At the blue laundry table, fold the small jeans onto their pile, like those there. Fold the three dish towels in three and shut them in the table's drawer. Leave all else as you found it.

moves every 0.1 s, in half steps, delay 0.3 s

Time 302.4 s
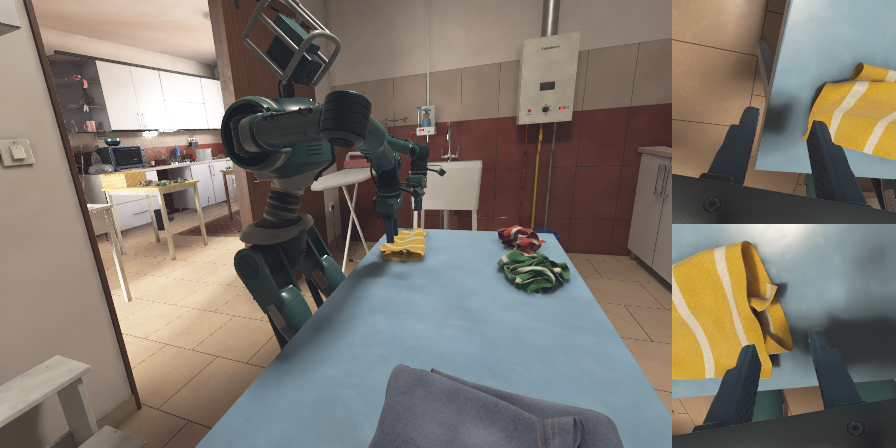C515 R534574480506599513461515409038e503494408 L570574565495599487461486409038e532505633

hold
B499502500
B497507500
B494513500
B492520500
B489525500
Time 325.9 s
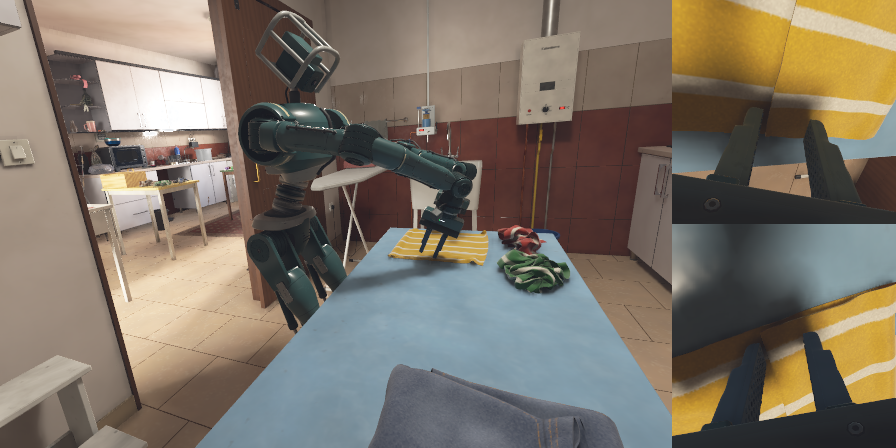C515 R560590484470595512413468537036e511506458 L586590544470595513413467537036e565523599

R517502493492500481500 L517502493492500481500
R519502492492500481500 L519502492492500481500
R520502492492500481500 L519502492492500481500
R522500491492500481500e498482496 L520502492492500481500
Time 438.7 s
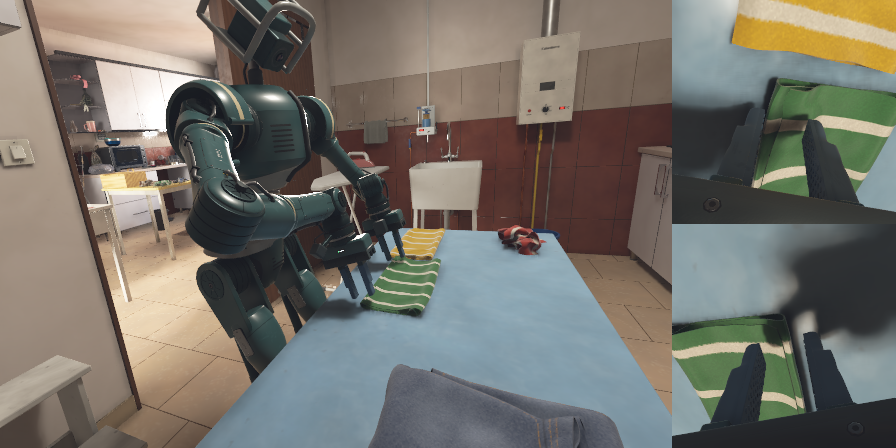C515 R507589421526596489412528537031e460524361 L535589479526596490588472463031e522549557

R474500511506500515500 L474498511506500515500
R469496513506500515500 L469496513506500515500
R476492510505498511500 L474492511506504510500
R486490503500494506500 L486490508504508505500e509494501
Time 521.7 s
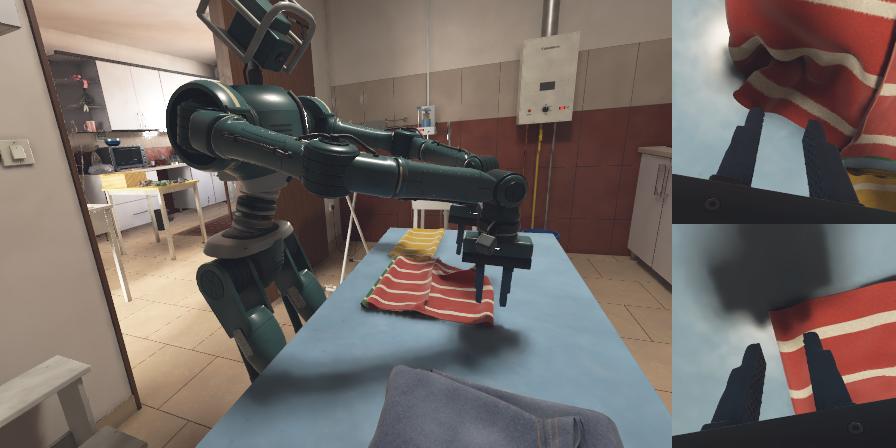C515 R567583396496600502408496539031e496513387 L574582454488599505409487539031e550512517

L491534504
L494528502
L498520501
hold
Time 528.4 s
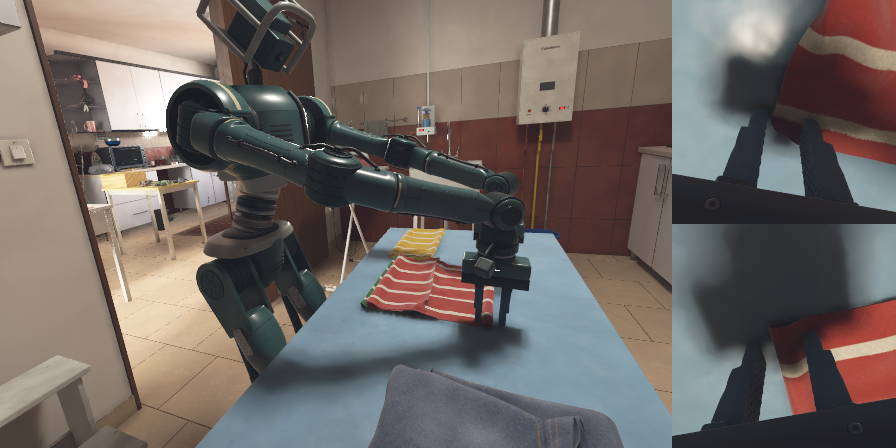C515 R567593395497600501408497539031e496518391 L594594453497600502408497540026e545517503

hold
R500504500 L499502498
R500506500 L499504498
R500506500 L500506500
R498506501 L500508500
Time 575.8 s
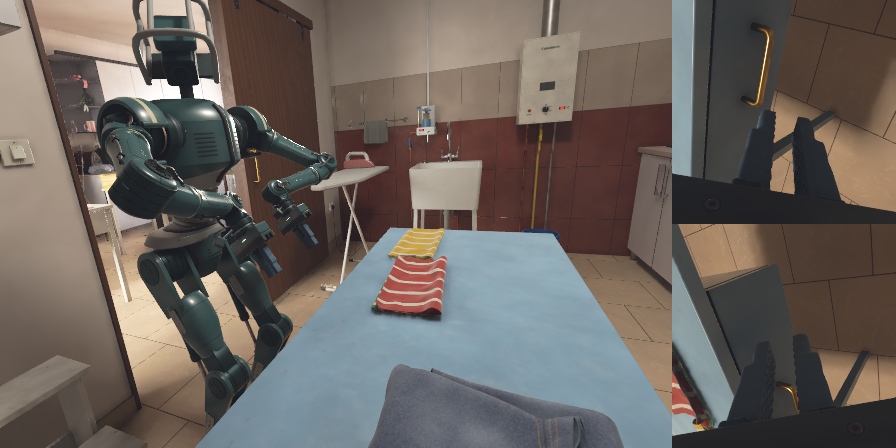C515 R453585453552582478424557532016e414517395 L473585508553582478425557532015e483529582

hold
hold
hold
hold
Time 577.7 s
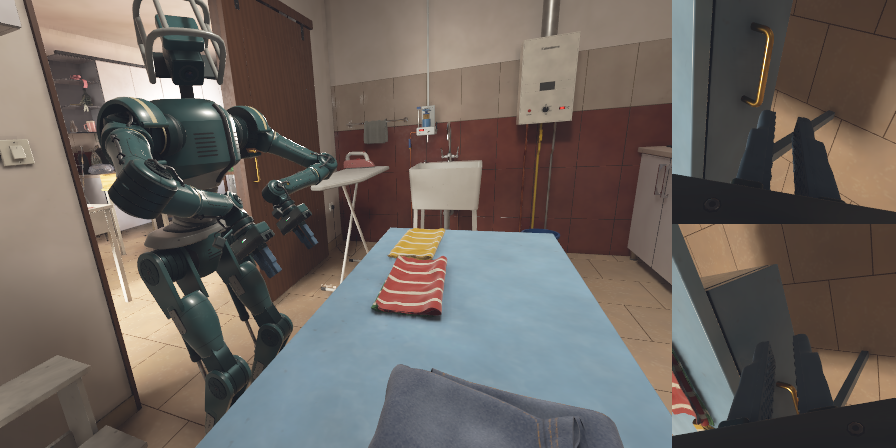C515 R453585453552582478424557532016e414517395 L473585508553582478425557532015e483529582

E548498
hold
hold
hold
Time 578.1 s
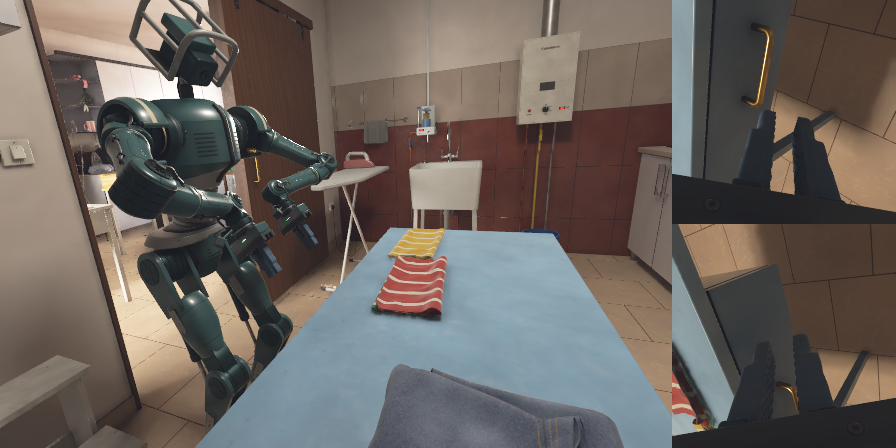C515 R453585453552582478424557532016e414517395 L473585508553582478425557532015e483529582

hold
hold
hold
R507496496500500500484 L503506503498502499516
R519490492501500502500 L507512504494504500500
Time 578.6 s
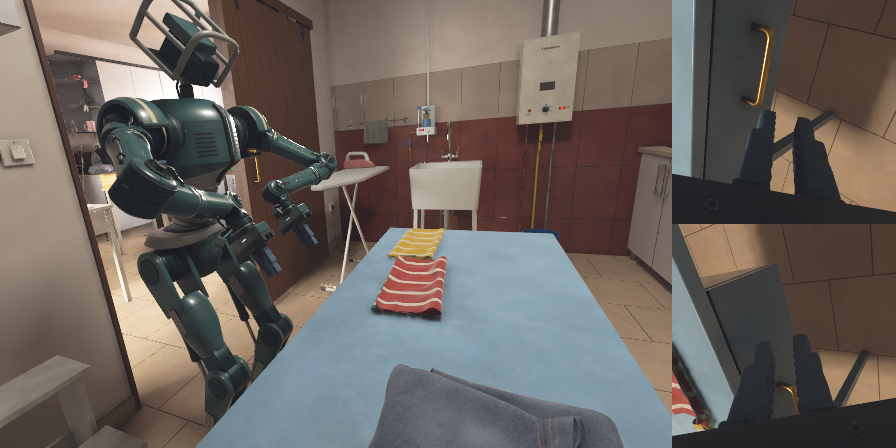C515 R453585453552582478424557532016e414517395 L473585508553582478425557532015e483529582

R530486487 L512518507489508499500
R537482483501500502500 L519524509487510498500
R546478480501500504500 L524530510484512496500
R552478478501500504500 L526532509482514495500
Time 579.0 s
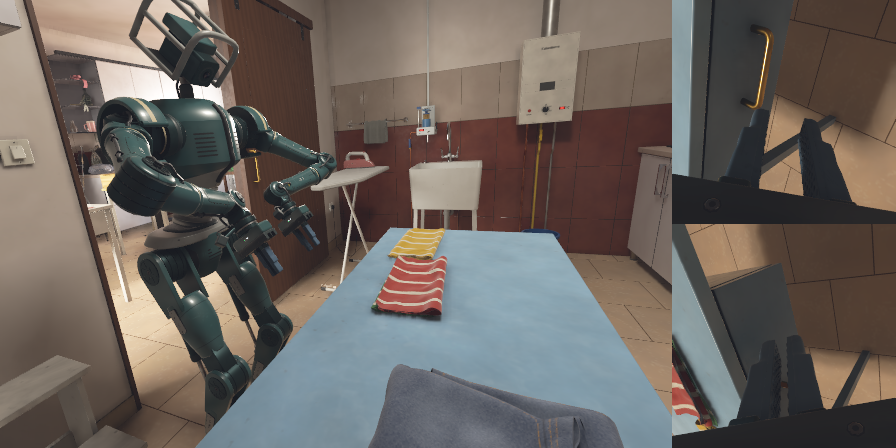C515 R456584452552583478424556532000e414515394 L474587508553580472426559532031e482528587

R553478476503500503500 L526534509480514496500
R553480476503500503500 L525534507480514496500
R553482476501500504500 L525532507480516496500
R553486476501500504500e511472501 L526532505480516497500
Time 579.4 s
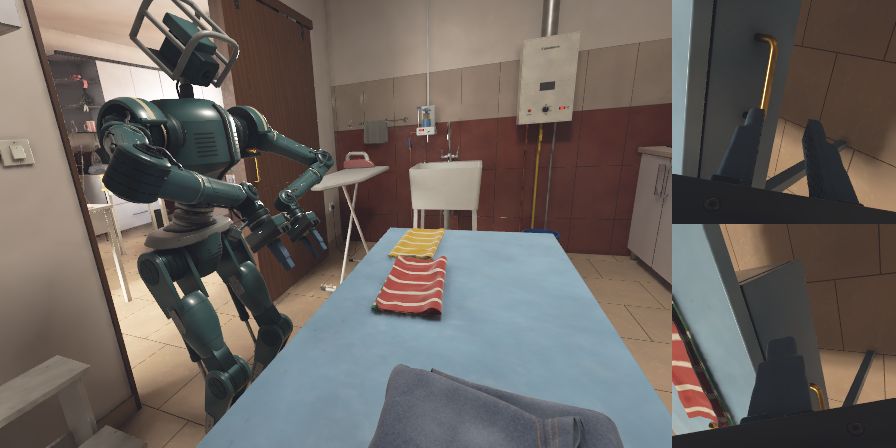C515 R467579447550584479422554533000e414509392 L480594510552574457431566530031e478526597

R551490476501500504500 L528530502480514497500
R551494476501500504500 L525528501480514496500
R551498476503500503500 L525528501482518495500
R552500478503500503500 L527528498482520495500
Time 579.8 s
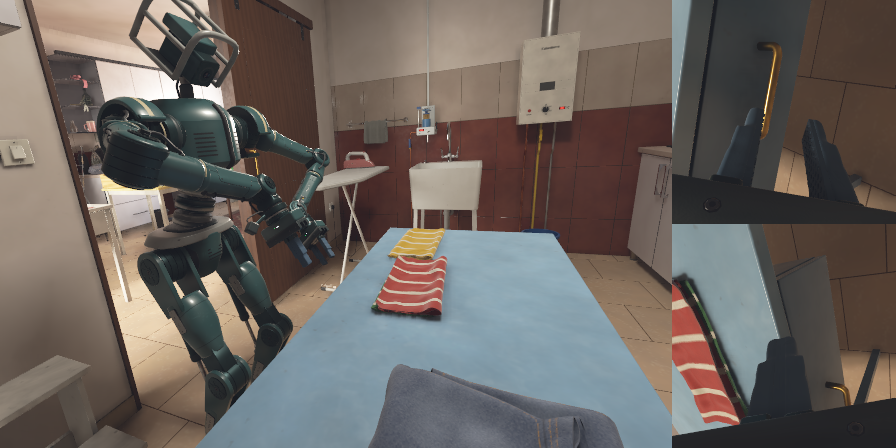C515 R479576441547586480421551534000e416503392 L486601511548565441436572527031e474525604

R550500479501500504500 L528526496482520495500e481520508
R548500478501500504500 L526526496482520495500e480524504
R544500479 L526522496484518494500e488522495
R540502482501500502500 L525522499486516494500e503514482
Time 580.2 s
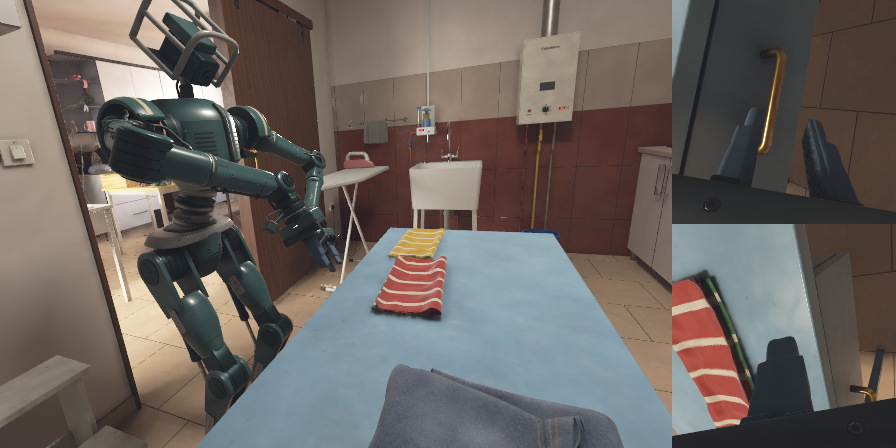C515 R490576436544588481419548534000e418502394 L492608511541554427443578525031e470528607

R540502482501500504500 L528522496484518494500e518510470
R546502480503500503500 L529522493482520495500e527510457
R546504478501500504500 L529520491482520495500e529510450
R540504480501500504500 L526516490484520496500e525512449
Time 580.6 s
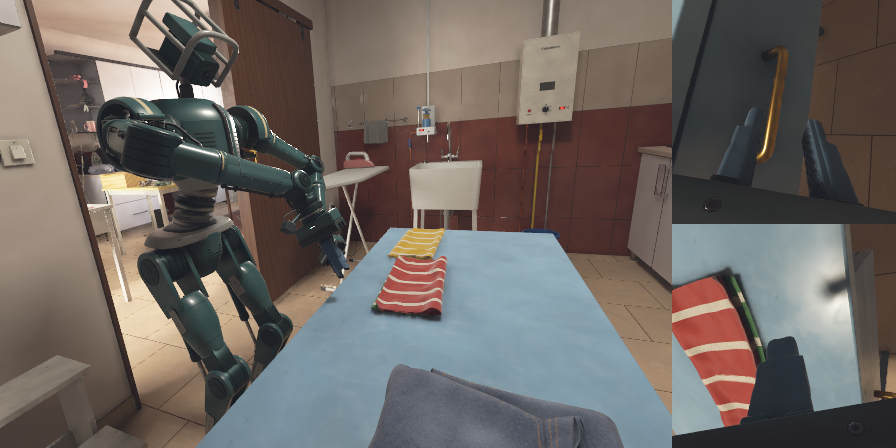C515 R499576432542589482418546535000e422502397 L498613511533543416450584523031e470532603

R533502484 L522514491488516495500e517514453
R524502491501500502500 L517510495491510497500e508514464
R515502494 L510506497494506500500
hold
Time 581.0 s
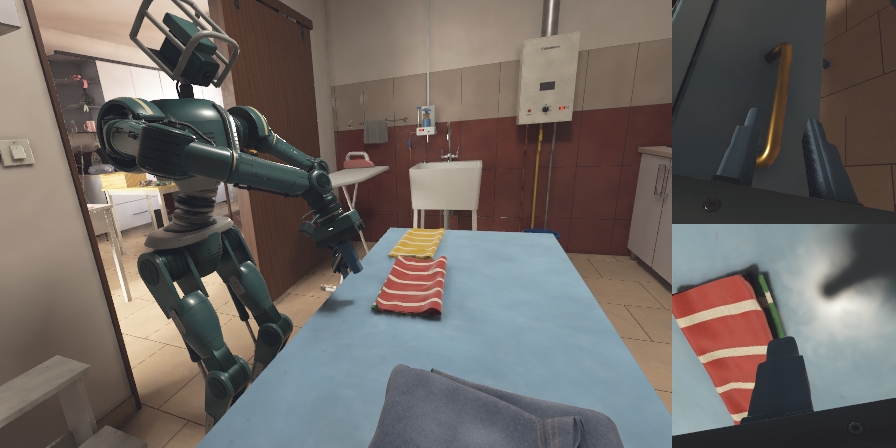C515 R508576427539590483417543536000e426502400 L503617509522531408456588519031e475535592

hold
hold
hold
hold
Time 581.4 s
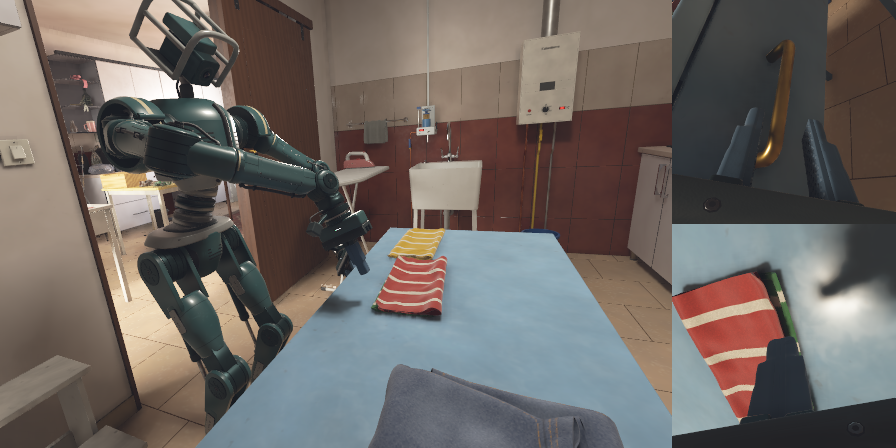C515 R510577427539591483417542536000e427502401 L504618508519529406456588518031e476536589

hold
R500498500e499502498 Le502502508
Re499506496 Le503504512
Re497508497 Le504504513
Re497508497 Le505504515
Re496512495 Le503508518
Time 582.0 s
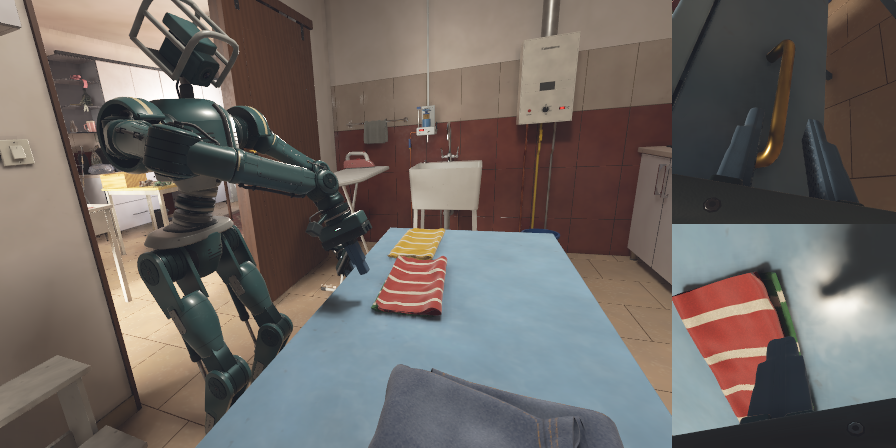C515 R510577427539591483417542536000e427503401 L504618509519529406456588518031e476537591

Re496514495 Le504508520
Re496516495 Le504508522
Re496516495 Le502512522
Re496518495 L501500502e500512523
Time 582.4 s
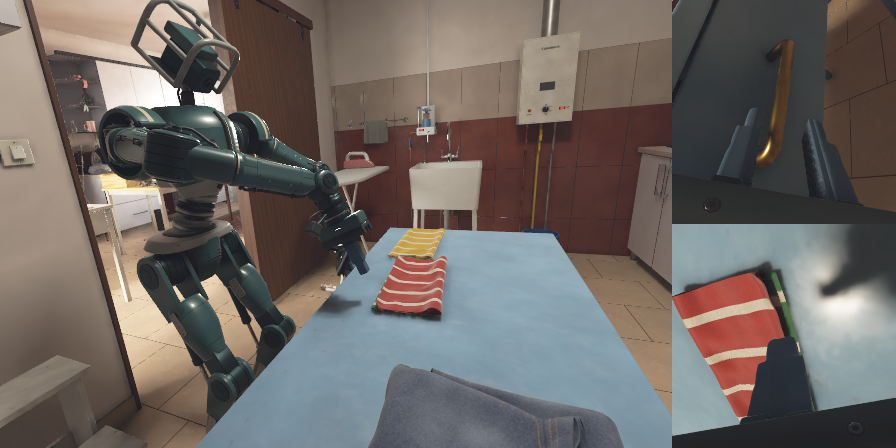C515 R510577427539591483417542536000e426506400 L504618509519529406456588518031e477538594

R502498499e496520495 Le500512523
Re497520497 Le500514523
Re497520497 Le499514523
R500498500e497520497 L500500500e498516521
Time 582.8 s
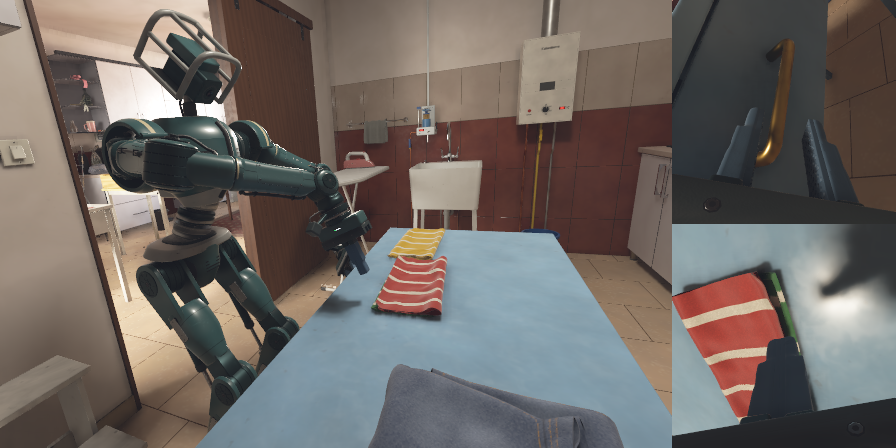C515 R510576427539591483417542536000e425510399 L504618509519529406457588518031e477541599

Re497522497 Le498516521
Re497524497 Le498516521
Re498524499 Le496518522
Re498524499 L500500500e494518521
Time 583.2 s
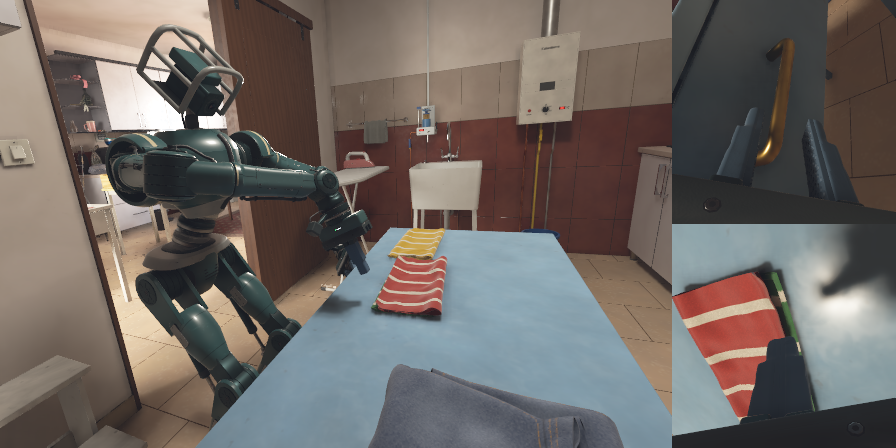C515 R510576427539591483417542536000e425514398 L504618509519529406457588518031e477544604

Re498522499 Le495516518
Re498520501 L500500500e496516516
R500502500e498522501 Le494518516
Re498522501 L500502500e494518516
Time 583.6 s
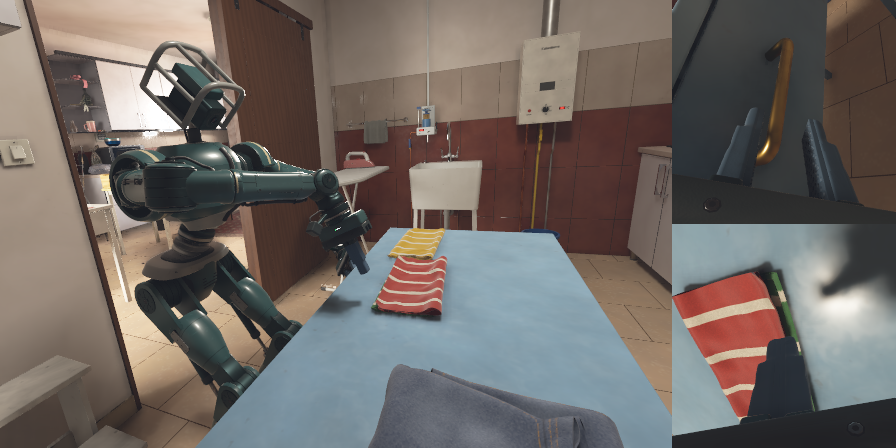C515 R510576427539591483417542536000e424520398 L504618509519529406457588518031e476548608

Re498520501 Le494516514
Re498516501 Le495514512
R502500499e498512501 Le497510509
Re500512500 Le496510507
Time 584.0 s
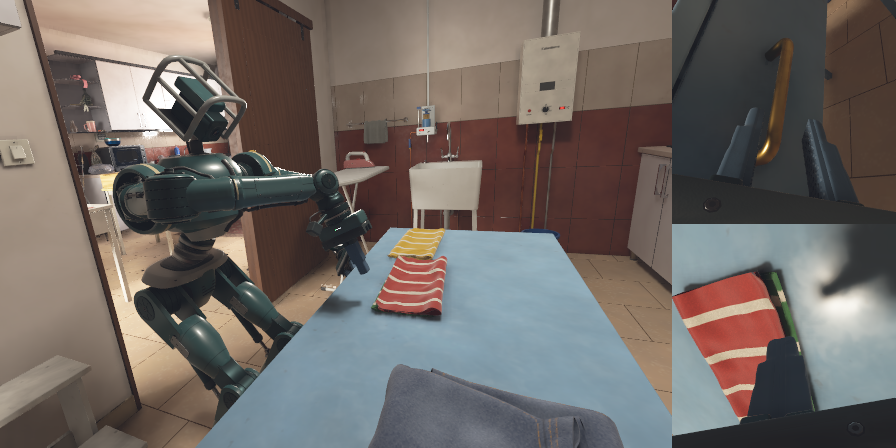C515 R510577427539591483417542536000e424524398 L504618508519529406457588518031e475552612

R500502500e500510500 Le497508505
hold
hold
L500502500
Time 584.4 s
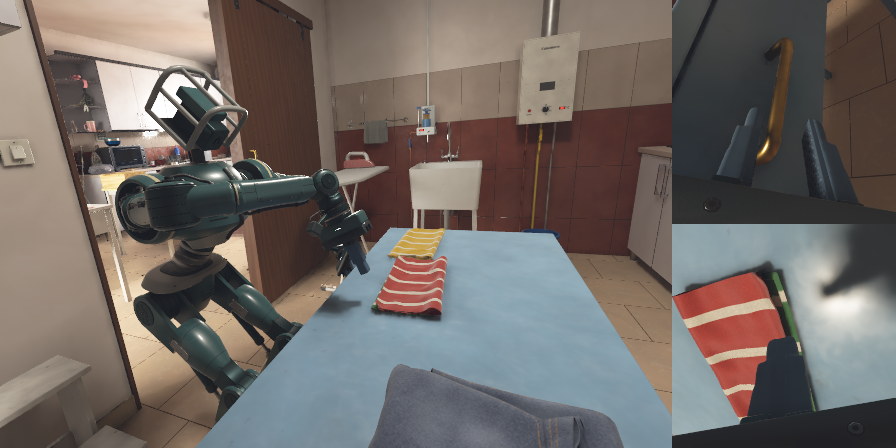C515 R510576426539591483417542536000e424527398 L504618508519529406457588518031e474554613

hold
hold
hold
L500500500500500500497
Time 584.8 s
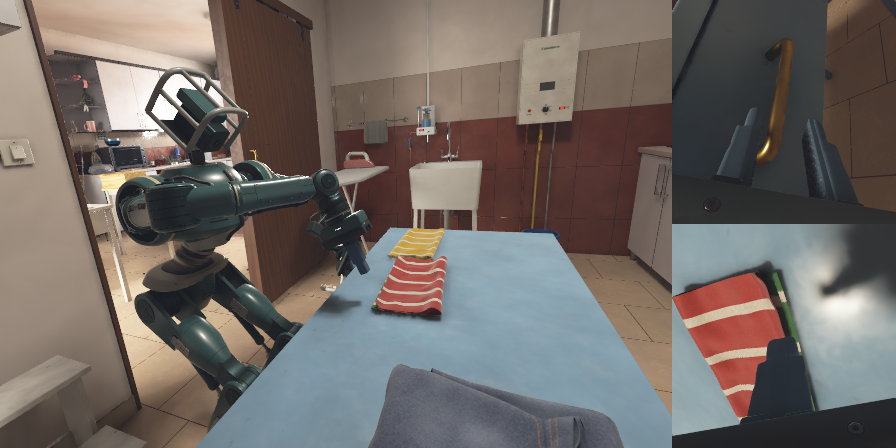C515 R510576427539591483417542536000e423527398 L504618508519529406457588518031e474554613

L499500498
L500500494
L500500492
L501498489
L501498489
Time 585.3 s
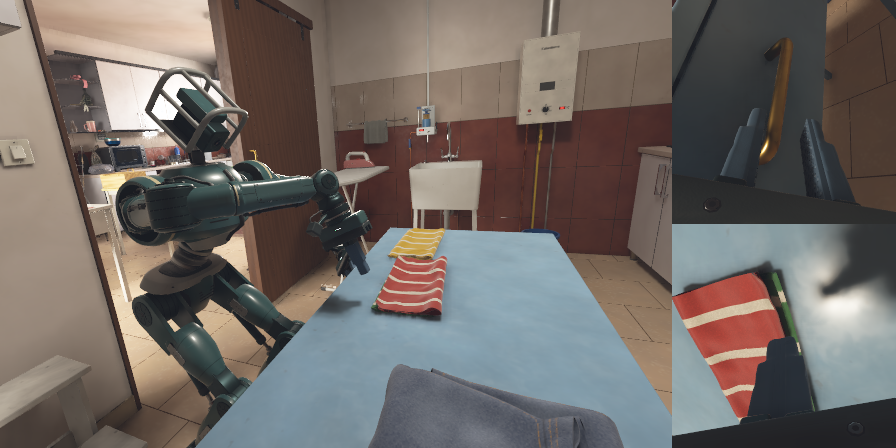C515 R510577427539591483417542536000e423527398 L504618508519529406457588518028e474555613

L501498489
L501500489
L500500487501500502500
L500500487
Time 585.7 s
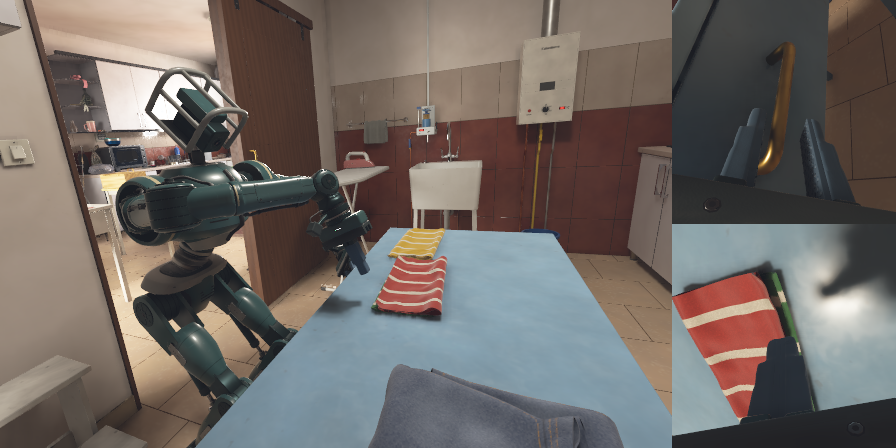C515 R510577427539591483417542536000e423527398 L504618506519529406457588518028e475555612

L501500489
L501502489
L503502489
L503502489
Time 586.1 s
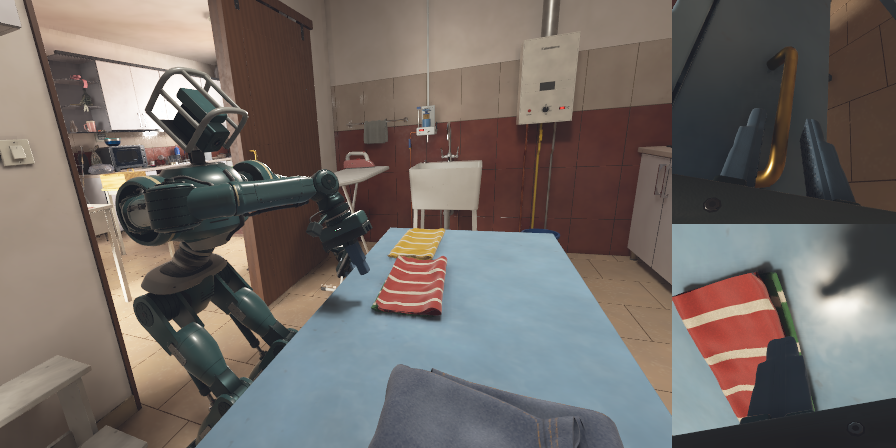C515 R510577427539591483417542536000e423527398 L504618503519529406456588519028e476556611

L501502489
L501504489
L503504489
L503504489
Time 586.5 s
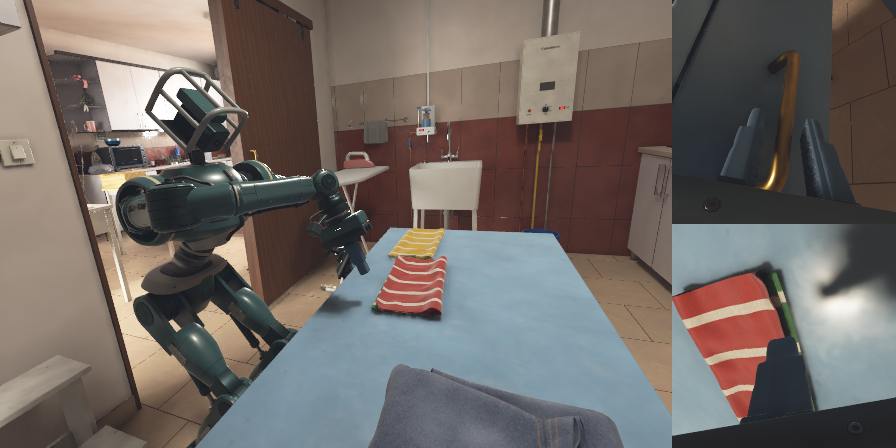C515 R510577427539591483417542536000e423527398 L505618501519529406456588518028e477557609

L503504489
L503504491
L502504493
L502504493
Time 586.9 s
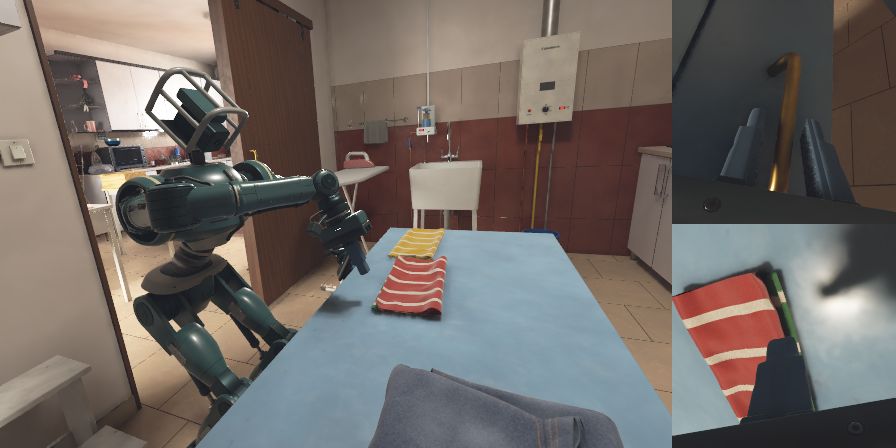C515 R510577427539591483417542536000e423527398 L505619498519529406456588519028e478559607

L500502494
hold
L500500500
hold
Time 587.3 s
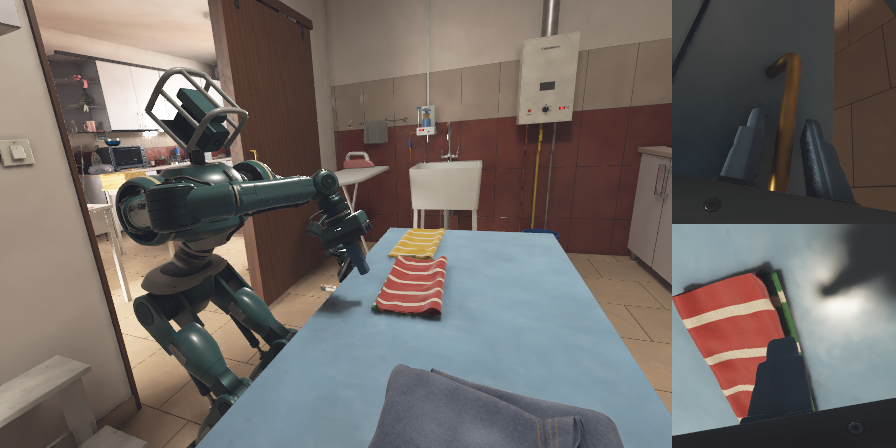C515 R510577427539591483417542536000e423527398 L506620497519529406456588518028e479560606

L500500500500500500472
hold
hold
hold
hold
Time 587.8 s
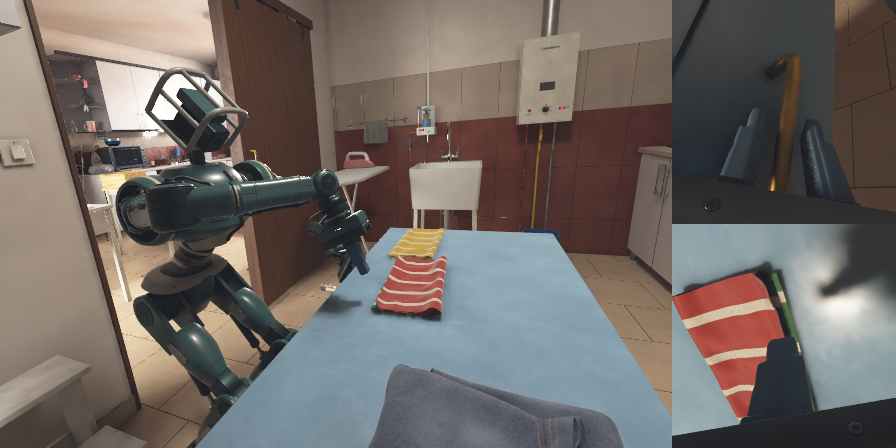C515 R510577427539591483417542536000e423527398 L506620497519529406456588518019e479560606

L500502500501500498500
hold
L500502500502500499500
hold
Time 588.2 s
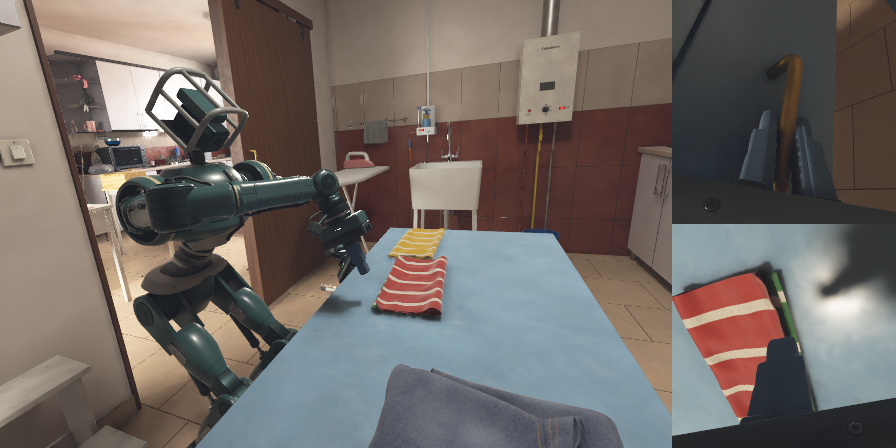C515 R510577427539591483417542536000e424527398 L506620497519528406456588517012e478561606

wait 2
L496502501
L492502502
L487502506
L481502508
L478502509
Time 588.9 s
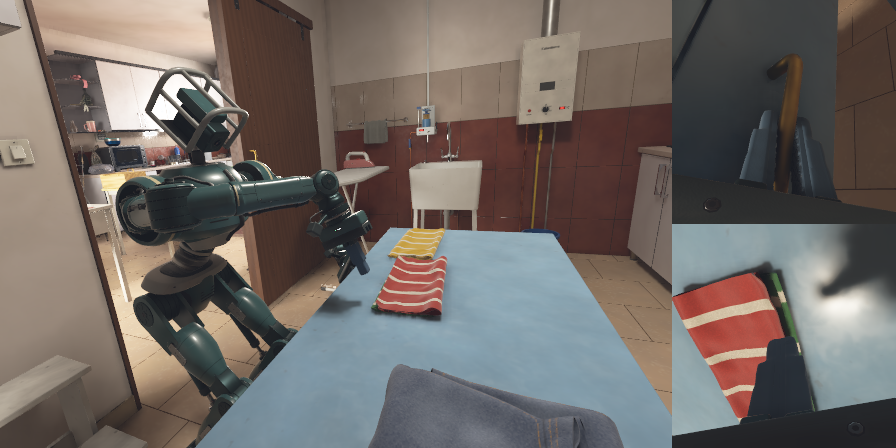C515 R510577426539591483417542536000e424527398 L506620497520528406456588517012e478561606

L474502510
L467502514
L463502515
L463502515
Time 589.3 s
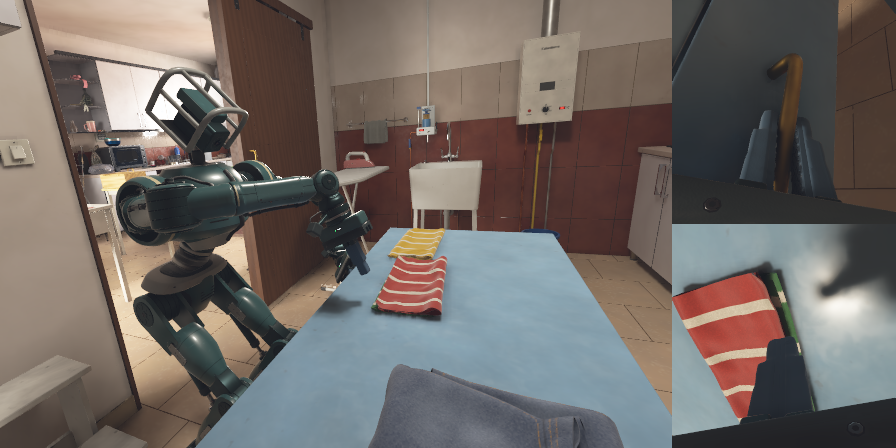C515 R510577426539591483417542536000e424527398 L503620498520528406456588517012e476562609

L463502515501502502500
L463502515
L463502515
L463504515
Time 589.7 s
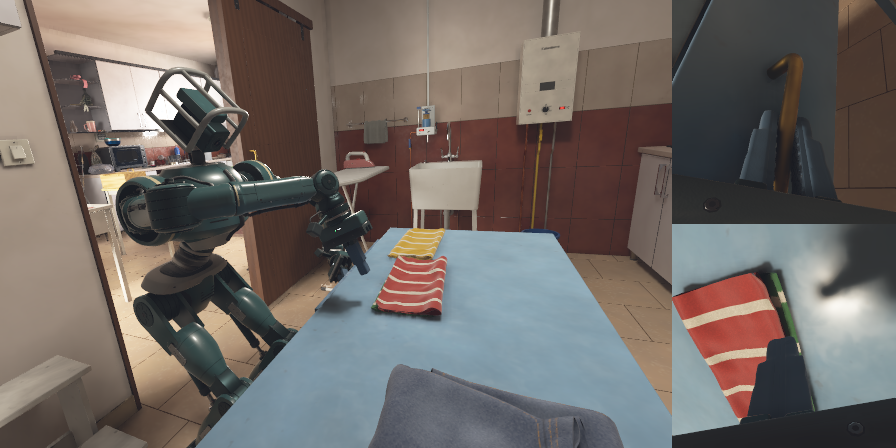C515 R510577426539591483417542536000e423527398 L496620501520528406456588517012e472563613

L461504516
L461504518
L463504517
L463504517
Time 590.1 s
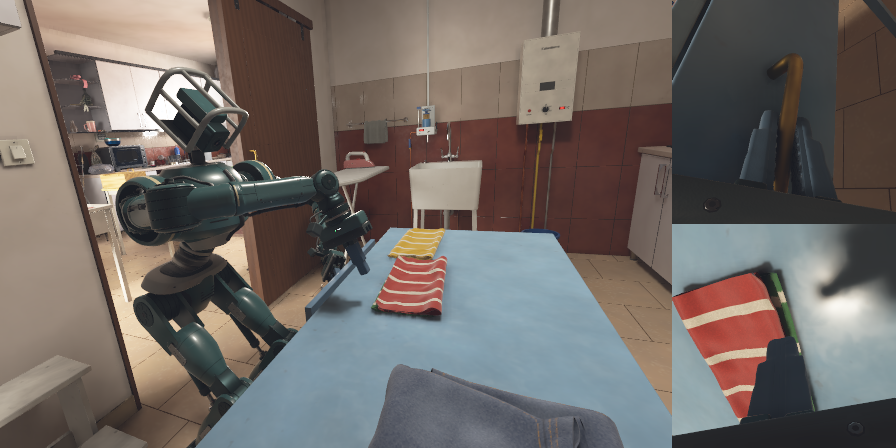C515 R510577426539591483417542536000e423527398 L490619503520528406456588517012e469563616

L463504517
L461504518
L463504517
L463504517
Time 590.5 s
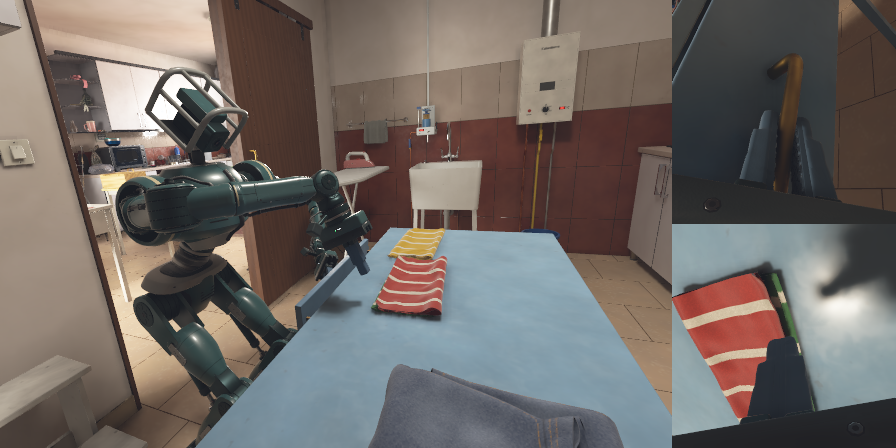C515 R510577426539591483417542536000e423527398 L483619506520528406456588517012e466562619

L461504518
L462504520
L464504519
L466504518
